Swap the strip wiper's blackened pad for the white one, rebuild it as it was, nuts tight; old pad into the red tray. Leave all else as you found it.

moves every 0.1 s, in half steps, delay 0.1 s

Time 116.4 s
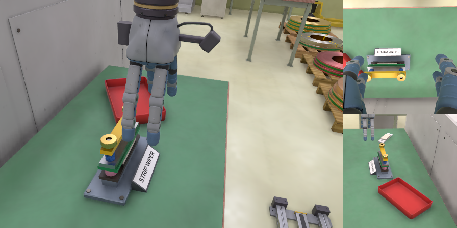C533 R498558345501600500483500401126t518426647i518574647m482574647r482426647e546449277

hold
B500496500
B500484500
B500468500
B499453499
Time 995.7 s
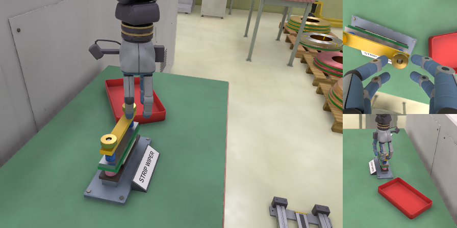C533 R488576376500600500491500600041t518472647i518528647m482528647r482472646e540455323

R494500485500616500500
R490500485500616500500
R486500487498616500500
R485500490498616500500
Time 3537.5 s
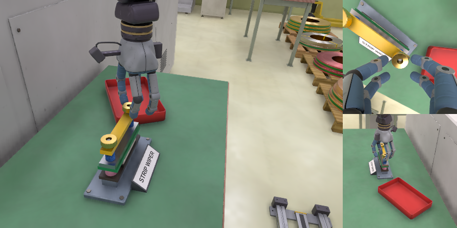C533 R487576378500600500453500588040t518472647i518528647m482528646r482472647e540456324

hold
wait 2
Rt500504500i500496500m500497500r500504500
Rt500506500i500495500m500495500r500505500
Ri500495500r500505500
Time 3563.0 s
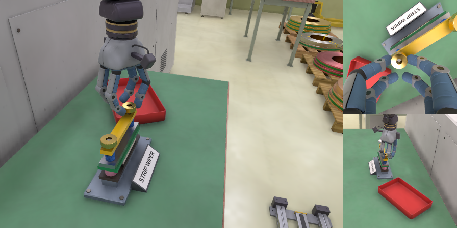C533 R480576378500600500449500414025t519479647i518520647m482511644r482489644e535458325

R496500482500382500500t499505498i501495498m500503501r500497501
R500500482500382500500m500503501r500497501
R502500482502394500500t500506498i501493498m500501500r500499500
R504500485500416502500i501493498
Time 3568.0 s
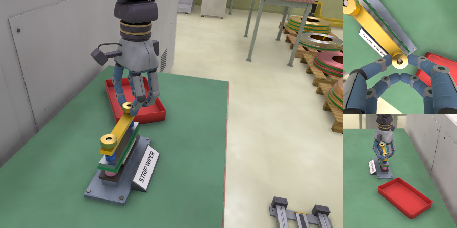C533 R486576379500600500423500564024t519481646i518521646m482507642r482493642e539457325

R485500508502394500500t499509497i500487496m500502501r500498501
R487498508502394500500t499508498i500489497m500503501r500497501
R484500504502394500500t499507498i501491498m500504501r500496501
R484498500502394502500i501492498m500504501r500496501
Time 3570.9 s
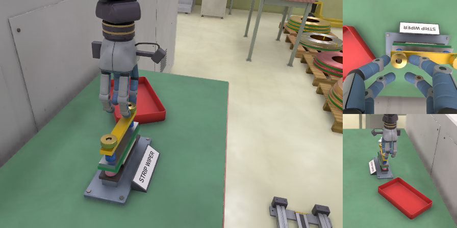C533 R479576377500600500470500405038t519472647i518526647m482520645r482479645e535458325

R512500513500616500500i500501500
R514500513498616500500m500503501
R515500508498616500500
R517500506500616500500
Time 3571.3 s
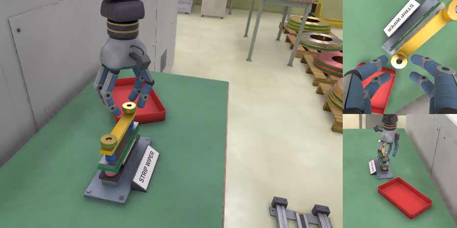C533 R481576380500600500415500448041t519472646i518528647m482527646r482473646e536458326

R518500500500616500500
R518500498498616500500r500499501
R517500494498616500500
R515500492498616498500
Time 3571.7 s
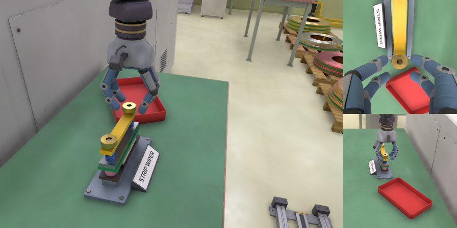C533 R485576380500600500407500536041t519472646i518528647m482528647r482472646e538457325

R513500488500616498500
R509500487500616500500
R506500483500616500500
R504500483498616500500
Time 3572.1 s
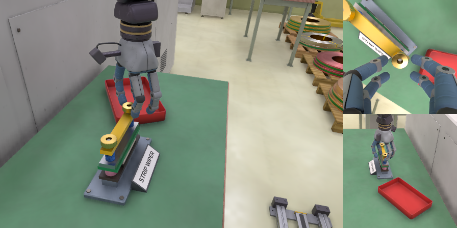C533 R487576377500600500462500592041t519472646i518528647m482528647r482472647e540456323

R500500484498616500500
R498500482498616500500
R494502483500616500500
R490500485500616500500
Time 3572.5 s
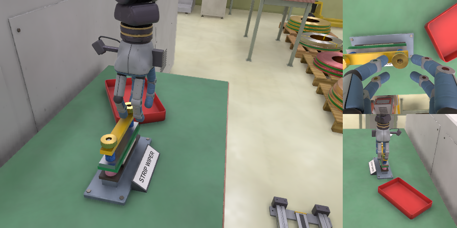C533 R487576374500600500541500591041t519472646i518528647m482528647r482472647e540455322

R486500487498616500500
R485500490498616500500
R485502494498616498500
R484500498500616498500
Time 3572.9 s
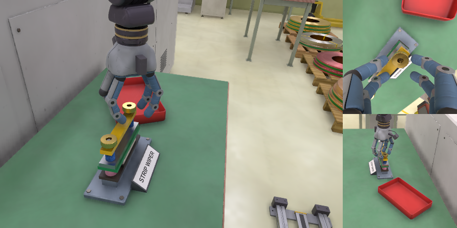C533 R485576371500600500594500533041t519472646i518528647m482528647r482472647e539455321

R482500500500616500500
R482500502500616500500
R486500504498592500500
R494500503498548500500
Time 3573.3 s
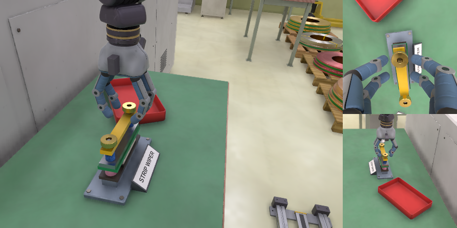C533 R481576372500600500589500455041t519472646i518528647m482528647r482472647e537456321

R500500502500514500500
hold
R500500500
hold
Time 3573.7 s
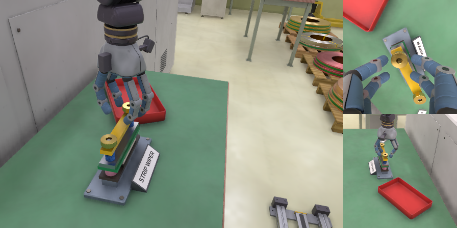C533 R481576372500600500583500445041t519472646i518528647m482528647r482472647e537456322

Rt500503500i500496500m500496500r500504500
Rt500507500i500494500m500494500r500506500
Rt500510500
Rt500505500i500494500m500494500r500506500
Rt500499500i500494500m500495500r500506500
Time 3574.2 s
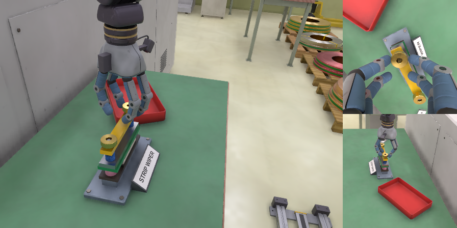C533 R481576372500600500583500445028t519479647i518523647m482522647r482477647e537456321

Rt500503498i500495498m500495498r500505498
Rt500507497i500491496m500491496r500509496
Rt500511497i500487495m500488495r500512495
R500500500500494500500
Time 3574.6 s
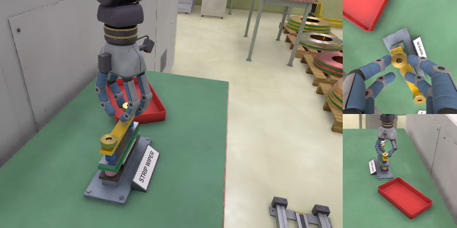C533 R481576372500600500583500445025t519479646i518520646m482513644r482487644e537456322

R502500500500486500500t500511497i500486496m500493498r500507498
R504500498500470500500t500511497i500485495m500496499r500504499
R508500497500450500500m500497499
R512500497500426500500t500511496i500484494r500502499
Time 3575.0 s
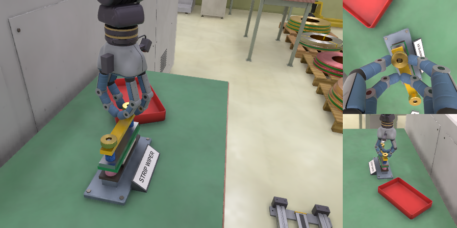C533 R481576372500600500591500458024t519480646i518520646m482507642r482493642e537456321

R516498498500402500500
R516498500502388500500i500485495m500499500
R516500502502382500500t499510497r500501500
R517500506500382502500
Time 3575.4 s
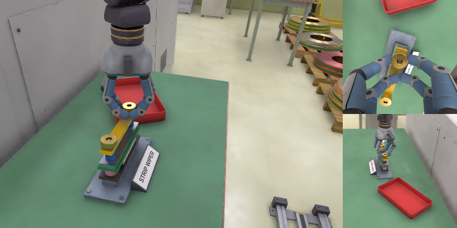C533 R485576372500600500594500534024t520480646i518521646m482507642r482493642e539455321

R513500511500380500500
R512500513502380500500r500501500
R508500515502380500500t499509497i501487496m500501500r500499500
R508500515500382500500t499508497i501488496
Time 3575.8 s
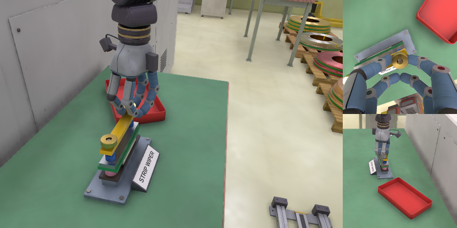C533 R487576374500600500538500592024t519481646i518521646m482507642r482492642e540455322

R502500518500382500500t499507498i501489497m500503501r500497501
R498500518500380500500t499506498i501489497
R498500516500380500500i501489497
R492500515500380500500i501490497m500502501r500498501
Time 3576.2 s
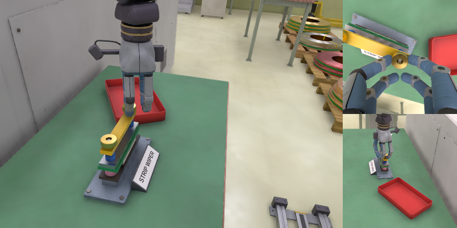C533 R487576378500600500458500591025t519480647i518521647m482509643r482490643e540456324

R489500513502380500500t499507497i501489496m500499500r500501500
R485500512502382502500t499508497i501488496
R483498508502382502500i501487496
R483498508502382500500t499509497i501487496m500498499r500502499
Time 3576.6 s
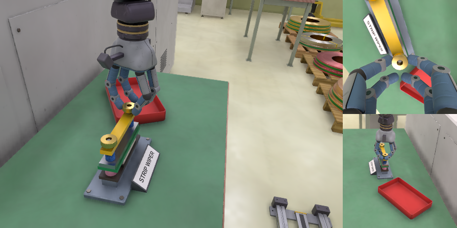C533 R485576380500600500405500531024t519480646i518520646m482509643r482490643e538457325

R482500502500380500500t500510497i501486496m500497499r500503499
R482500500500380500500i501487496
R481500496502380502500i501488496
R485500490502382502500t499508497i501489496m500502500r500498500
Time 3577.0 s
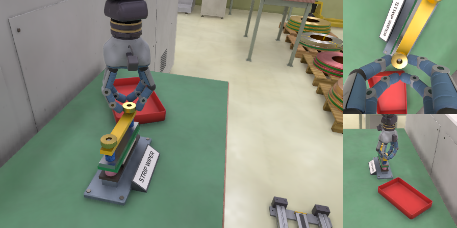C533 R482576380500600500408500460024t519480646i518520646m482507643r482492643e536458326

R485498490502382502500i501490497
R490500485500382500500t499506498i502493498m500505502r500495502
R492498483502380500500t499508498i502490497m500502501r500498501
R496500482502380500500t499510497i502488496m500499500r500501500
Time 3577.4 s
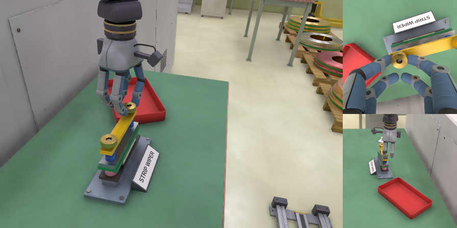C533 R479576377500600500477500403025t519479647i518520647m482511644r482489644e535458324

R500500482502380500500t499511496i502487495m500496498r500504498
R500500484500394500500t499512496i502486495m500495498r500505498
R504500485500416500500t500510497i502487496m500498499r500502499
R505500491500446500500t500509497i502488496
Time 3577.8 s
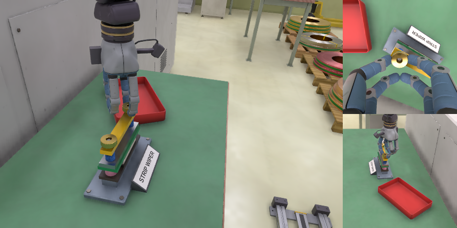C533 R479576374500600500548500412024t519480647i518520646m482507642r482492642e536457323

R504500496500474500500i502489496m500501501r500499501
Rt499508497i502491497m500502501r500498501
Ri502491497m500503501r500497501
R500500500i502492498
R500500500500502500500t500504499i501496499m500501500r500499500
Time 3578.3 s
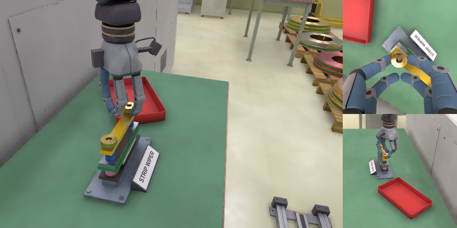C533 R480576373500600500558500418024t519479647i518520646m482510643r482490643e536457322

R500500502500508500500t501500500i500499500m500498500r500502500
R498500502500520500500i500501500m500499500r500501500
R496500504500536500500t500499500
R497500508500558500500i500501500m500501500r500499500
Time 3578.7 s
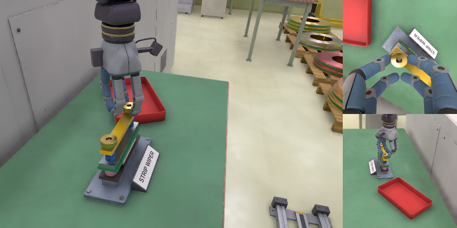C533 R479576374500600500546500411028t519478647i518521647m482509643r482491643e536457322

R497500512498586500500t500499500i500501500m500502500r500498500
R500500516498604500500t500495499i500505499m500506500r500494500
R500500518498612500500t500492499i500507500m500515502r500486502
R504500518500612500500i500506500m500515503r500485503
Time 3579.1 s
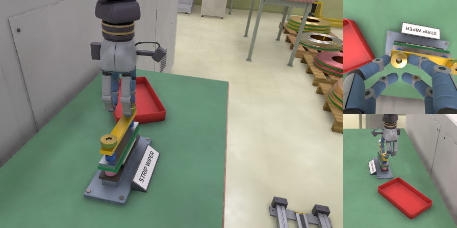C533 R479576377500600500481500402036t519473646i518525646m482514644r482485644e535458324

R508502515500612500500t499498500i500503500m500513502r500488502
R512500513500612500500t499502500i500501500m500507501r500493501
R513500511498614500500m500504501r500496501
R513500509498614500500
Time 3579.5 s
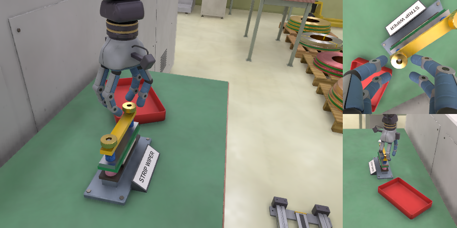C533 R481576379499600500417500444040t518472646i518528646m482527646r482473646e536458325

R515502506498612498500
R516500502498612498500
R518500500500614500500
R518500496500614500500
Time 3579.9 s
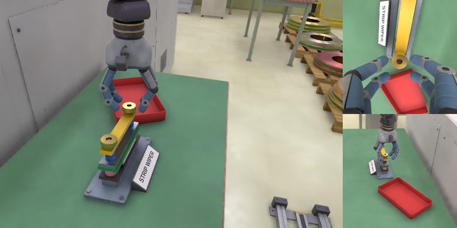C533 R484576380500600500402500520040t518472646i518528646m482528647r482472647e538457325

R515500492500612500500
R513500490498612500500
R511500489498612500500
R507500489498590500500
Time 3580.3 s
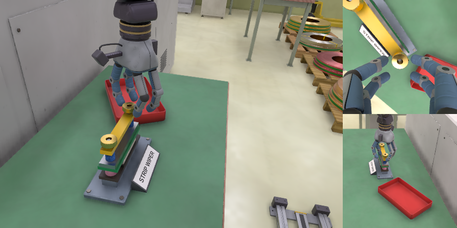C533 R487576378500600500445500584040t518472646i518528646m482528647r482472647e540456324

R503500492500548500500
hold
hold
hold
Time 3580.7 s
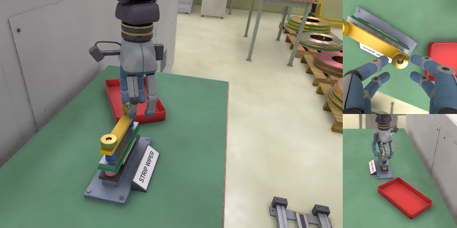C533 R487576377500600500464500593040t518472646i518528646m482528647r482472647e540456324

Rt500503500i500497500m500497500r500504500
Rt500506500i500493500m500495500r500505500
Rt500509500i500495500m500495500r500505500
Rt500504500i500495500m500495500r500505500
Rt500504500i500495500m500495500r500505500
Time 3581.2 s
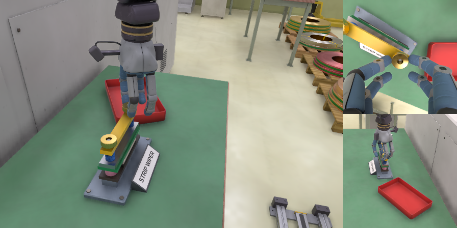C533 R487576377500600500464500593028t518479646i518523647m482523647r482477647e540456324

Rt501500500i500499500m500498500r500502500
Rt500504499i500494498m500495498r500505498
Rt500508497i500489496m500491496r500510496
Rt500511496i500485495m500487495r500513495
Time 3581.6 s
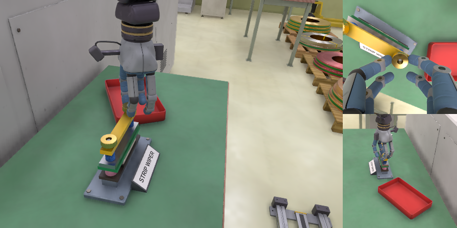C533 R487576377500600500464500593026t518480646i518522646m482517645r482483645e540456324

hold
R500500502500494500500t500511497i500484495m500493498r500507498
R500498502500486500500
R498498504500470500500
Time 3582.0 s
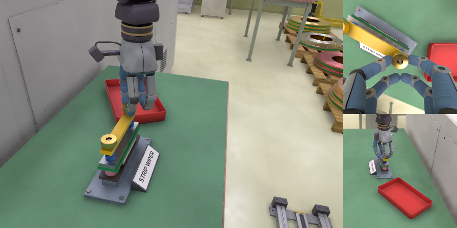C533 R487576377500600500460500592024t519481646i518521646m482507642r482493642e540456324

R497500506500450500500t500512496i500484495m500498500
R493500511500426500500t500511496m500499500
R489500511502404500500t499510496i500486495m500500501r500499500
R485500510502388500500t499508497i500488496m500502501r500498501
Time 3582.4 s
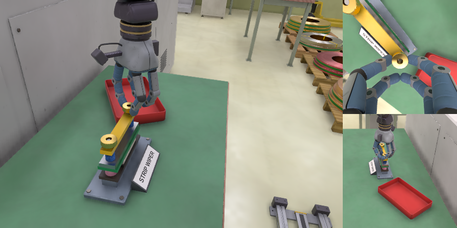C533 R486576379500600500429500570024t519481646i518521646m482507642r482493642e539456325

R483498508502382500500i501489496m500503501r500497501
R485498508502382500500t499507498i501490497m500503501r500497501
R482500502500384502500i501490497m500502500
R482500500500384502500t499509497i501488497m500499500r500501500
